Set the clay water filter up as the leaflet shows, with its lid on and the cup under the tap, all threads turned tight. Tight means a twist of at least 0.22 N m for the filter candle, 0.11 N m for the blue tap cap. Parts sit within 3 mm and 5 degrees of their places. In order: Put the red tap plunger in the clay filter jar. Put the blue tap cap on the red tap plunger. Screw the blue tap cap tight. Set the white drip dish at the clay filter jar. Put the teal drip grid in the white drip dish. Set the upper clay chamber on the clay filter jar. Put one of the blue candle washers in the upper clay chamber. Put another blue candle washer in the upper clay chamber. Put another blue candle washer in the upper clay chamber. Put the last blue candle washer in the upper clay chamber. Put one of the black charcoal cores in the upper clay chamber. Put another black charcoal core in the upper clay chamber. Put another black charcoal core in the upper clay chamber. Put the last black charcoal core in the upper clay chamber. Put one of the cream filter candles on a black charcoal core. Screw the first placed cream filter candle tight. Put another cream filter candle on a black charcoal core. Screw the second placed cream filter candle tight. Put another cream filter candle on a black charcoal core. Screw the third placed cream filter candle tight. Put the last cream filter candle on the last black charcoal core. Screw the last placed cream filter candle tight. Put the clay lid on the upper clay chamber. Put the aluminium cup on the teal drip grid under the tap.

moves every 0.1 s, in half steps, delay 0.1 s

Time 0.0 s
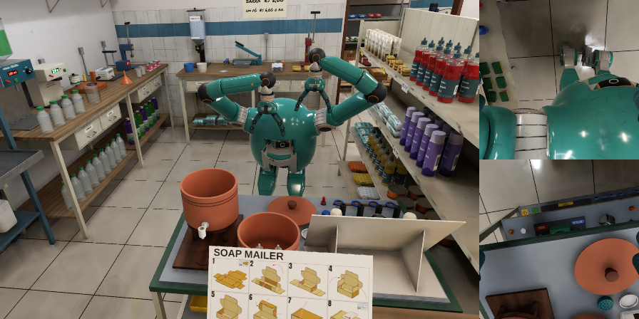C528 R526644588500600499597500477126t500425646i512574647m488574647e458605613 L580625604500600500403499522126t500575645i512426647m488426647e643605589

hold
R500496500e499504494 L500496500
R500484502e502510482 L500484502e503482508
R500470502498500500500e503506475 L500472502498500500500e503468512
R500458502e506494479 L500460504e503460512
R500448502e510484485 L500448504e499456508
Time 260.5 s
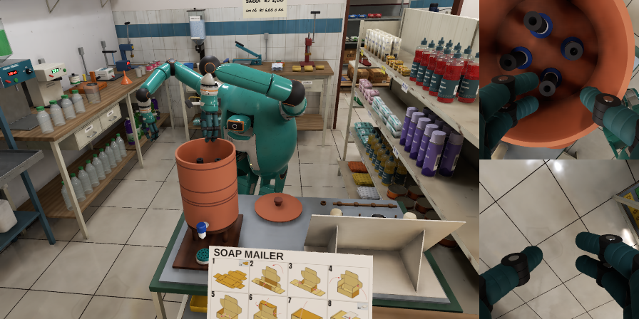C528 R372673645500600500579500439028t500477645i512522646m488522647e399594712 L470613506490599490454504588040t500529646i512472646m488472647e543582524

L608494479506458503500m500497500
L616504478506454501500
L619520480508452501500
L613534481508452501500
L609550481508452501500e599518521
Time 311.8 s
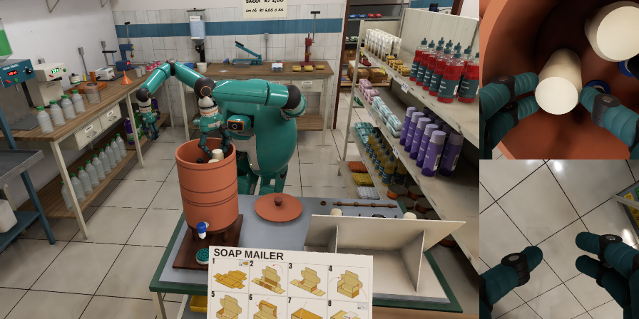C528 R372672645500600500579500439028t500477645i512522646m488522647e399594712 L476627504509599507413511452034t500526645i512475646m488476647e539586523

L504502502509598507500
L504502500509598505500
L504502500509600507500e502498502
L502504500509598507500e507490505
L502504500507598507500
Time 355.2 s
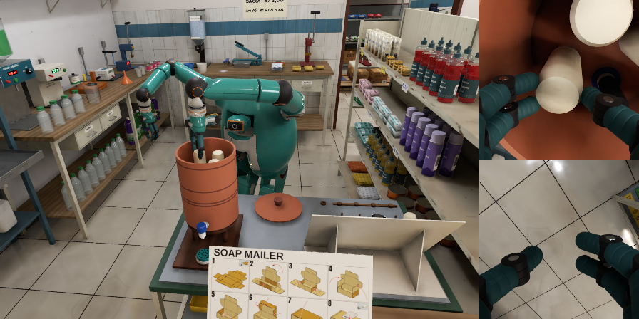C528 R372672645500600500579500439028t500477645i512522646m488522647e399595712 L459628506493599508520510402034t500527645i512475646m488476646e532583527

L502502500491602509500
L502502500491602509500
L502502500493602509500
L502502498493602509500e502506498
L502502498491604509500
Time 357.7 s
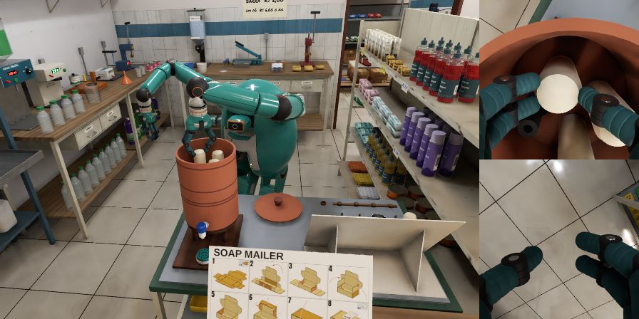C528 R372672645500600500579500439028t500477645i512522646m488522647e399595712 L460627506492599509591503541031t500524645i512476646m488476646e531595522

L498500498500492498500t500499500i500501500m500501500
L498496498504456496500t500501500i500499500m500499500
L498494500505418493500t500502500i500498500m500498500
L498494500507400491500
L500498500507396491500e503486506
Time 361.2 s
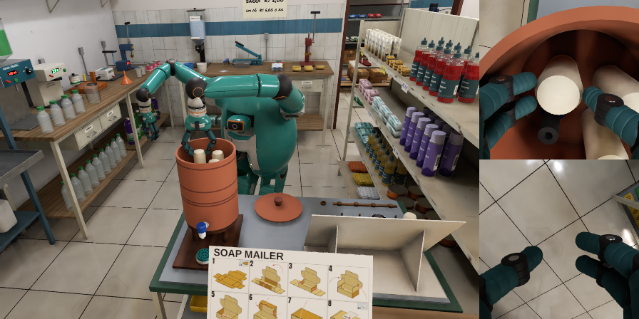C528 R372672645500600500579500439028t500477645i512522646m488522647e399595712 L460628506493599509600506505039t500529646i512473647m488473647e532578530

Lt500494500i500506500m500506500
hold
Lt500499500m500506500
Lt500497499i500502499m500502499
Lt500493498i500504498m500504498
L500502500t500489497i500506498m500506498
L500502500498522502500t500489497m500507498
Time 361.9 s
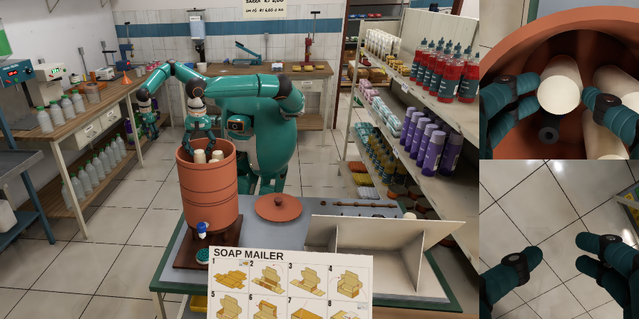C528 R372672645500600500579500439028t500477645i512522646m488522647e399595712 L460628506493599509600506505035t500528646i512476647m488476647e532578530

L498500500495564507500i500507498
L498500500495594509500
L498502500493602509500
L498502500493602511500
L498502500493604511500e500506496
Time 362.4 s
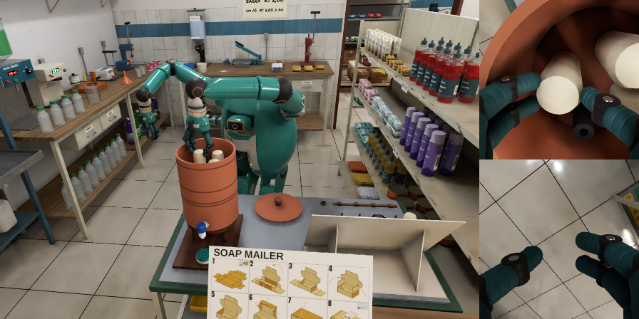C528 R372672645500600500579500439028t500477645i512522646m488522647e399595712 L460628506493599508579511439033t500527646i512476646m488476647e532580528

L498502500493604509500
L498500502493602509500
L498502502493604509500
L500502502493604509500
L500500502493602509500
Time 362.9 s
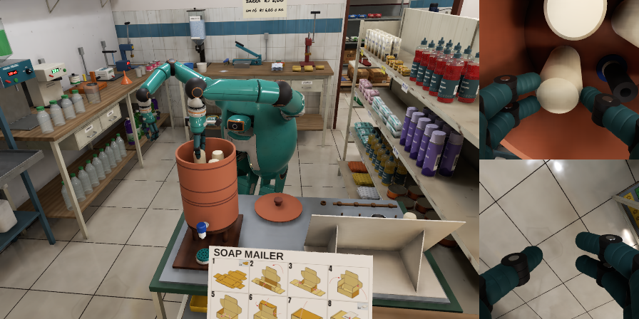C528 R372672645500600500579500439028t500477645i512522646m488522647e399595712 L460628506494599509491508401033t500527645i512477646m488477647e532583527

L500502500493602509500
L500502500493604509500
L500502500493602509500
L500502500493602509500
L500502500493604511500
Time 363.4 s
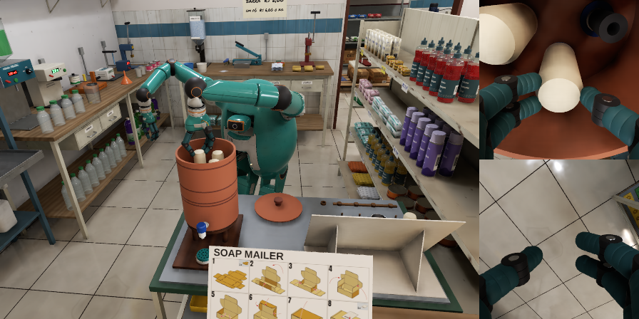C528 R372672645500600500579500439028t500477645i512522646m488522647e399595712 L460627506494599509412499452032t500526645i512477646m488477646e531587525

L500504500493602511500
L500504500493602509500
L498504500493602509500
L498504500493602509500e502504498
L498504500493604511500
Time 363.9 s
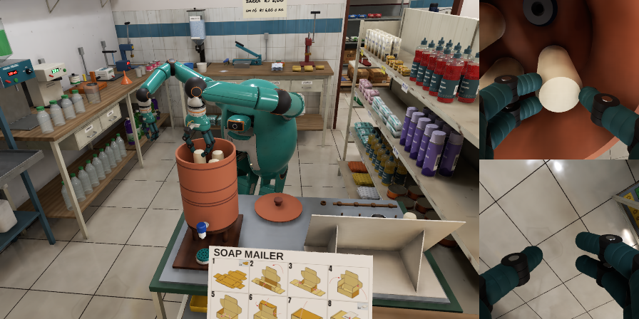C528 R372672645500600500579500439028t500477645i512522646m488522647e399595712 L460627506494599508412491546031t500526645i512478646m488478646e531590524

L498504500493604511500
L498504500493604511500
L498504500493604509500
L498504500493602509500
L498504500493604509500
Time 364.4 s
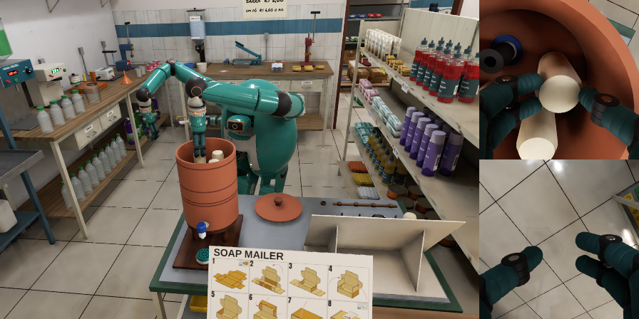C528 R372672645500600500579500439028t500477645i512522646m488522647e399595712 L460627506494600508490492599031t500525645i512478646m488478646e531592523

L500504500493604509500
L500504500495602509500i500504499
L500504500495604509500
L498506500493604509500
L498506500495578509500
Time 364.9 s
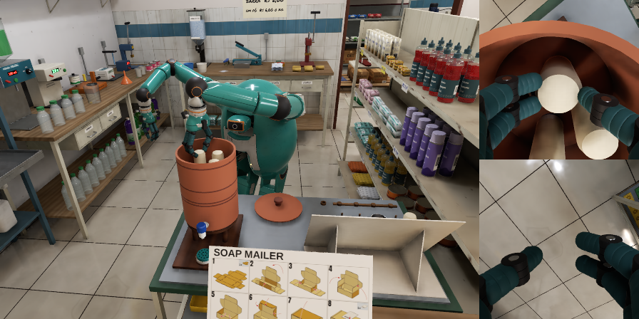C528 R372672645500600500579500439028t500477645i512522646m488522647e399595712 L460627506493599508578500563030t500525645i512478646m488477646e530594522

L498504498496538504500
hold
hold
L498502498t500495499i500503500m500505499
L498500498502492500500t500498500i500501500m500502500
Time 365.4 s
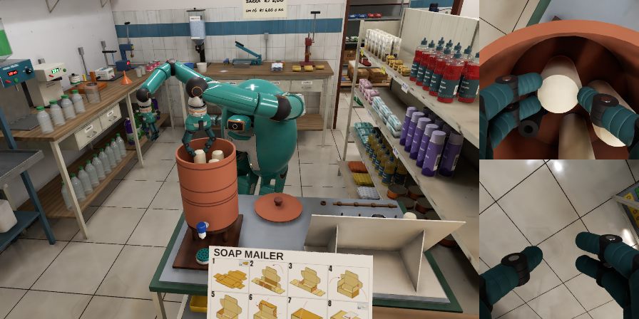C528 R372672645500600500579500439028t500477645i512522646m488522647e399595712 L460627506493599508592503540030t500524645i512478646m488477646e530595522

L498496498504454498500t500501500i500499500m500499500e502488504
L500494498505414493500t500502500i500497500m500498500
L500494500507398491500t500502500m500497500
L500500498509394491500t500502500
L500500500509396491500i500497500m500497500
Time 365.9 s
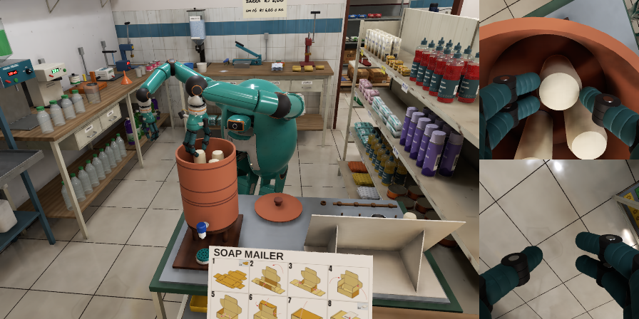C528 R372672645500600500579500439028t500477645i512522646m488522647e399594712 L460626506493599508549496587034t500527645i512475646m488475646e530593523

L500500500509396491500t500501500
L500502500507396491500t500501500
L500502500507394491500
L500500500509394491500i500499500
L500500500509394491500
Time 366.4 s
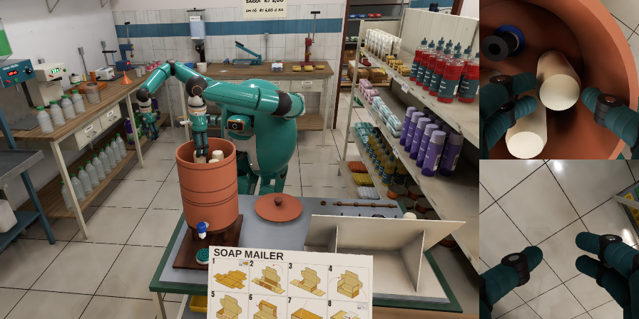C528 R372672645500600500579500439028t500477645i512522646m488522647e399594712 L460627506493599508463489592038t500528645i512473646m488473647e531591523

L500500500507396489500e503484506
L500502500507396489500
L500500500507396491500
L500500500509396491500
L502500500509396491500
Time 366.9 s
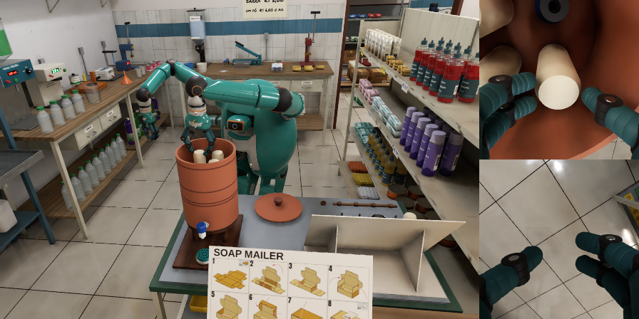C528 R372672645500600500579500439028t500477645i512522646m488522647e399595712 L460626506493599509401492507039t500528645i512472646m488473647e531588524

L500502500507394491500
L500500500507394489500
L500500500509394489500
L500500500509396491500
L500502500507394491500
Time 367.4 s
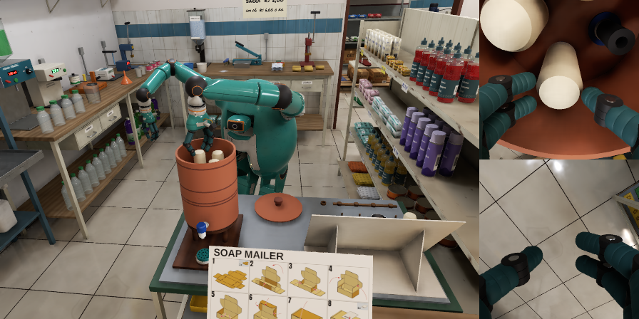C528 R372672645500600500579500439028t500477645i512522646m488522647e399595712 L460626506493599509441503419039t500528645i512472646m488473647e532586525

L500504500507396491500e505482507
L500506500509394491500
L500508500509396489500
L500510500507402489500
L498504502504440496500
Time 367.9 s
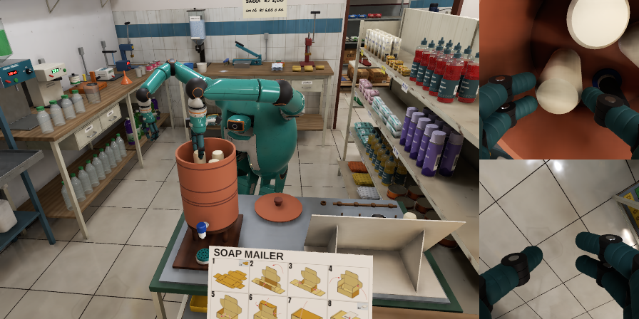C528 R372672645500600500579500439028t500477645i512522646m488522647e399595712 L460628506493599509536511407038t500528645i512472646m488474646e532582527

L498502502502480500500m500498500
hold
hold
Li500508500m500504500
Li500510500
L498502500500500498500t500498500i500501500m500501500
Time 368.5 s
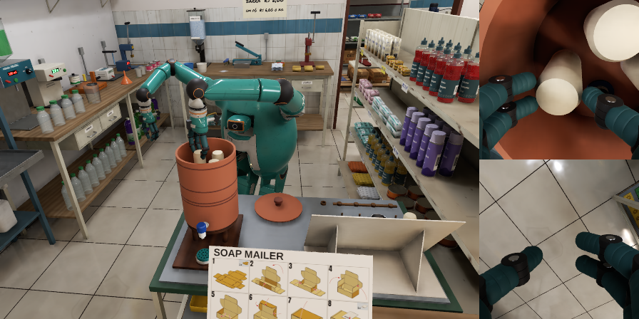C528 R372672645500600500579500439028t500477645i512522646m488522647e399595712 L460628506492599509551512415037t500529645i512473646m488474646e533582527

Lt500490498i500502499m500504499
Lt500482495i500507497m500509497
Lt500481494i500511496m500512496
L498500500498524502500t500481494i500513496m500514496
L498500502495566507500
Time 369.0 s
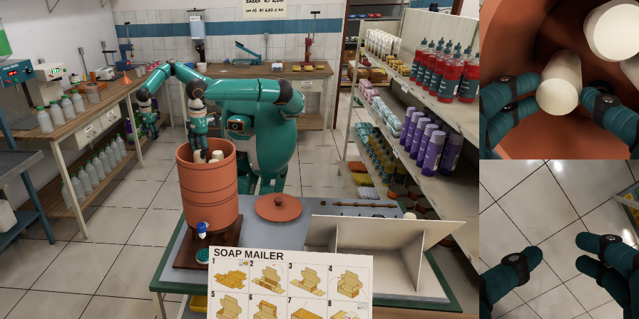C528 R372672645500600500579500439028t500477645i512522646m488522647e399595712 L460628506493599509552511415033t500526645i512476646m488476646e532582527

L498502500493594509500m500514496
L498502500491606511500
L500500502491608511500
L500500500491606511500
L500502500493604509500
